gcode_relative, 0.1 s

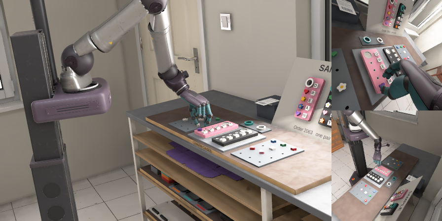R 492 32 78, 0 0 -100, 82 -57 0, 23, tips 14 29 124, 24 65 125, 7 69 129, -10 40 66, -21 39 60. Base. Camera 144 -1604 639, 12 95 -29, 98 -16 -10

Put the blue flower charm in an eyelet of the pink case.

G91 G1 X17.4 Y-15.1 Z0.7 A-0.1 B0.1 C-1.3 S21.6
M100 (middle) -0.4 -1.4 -1.3
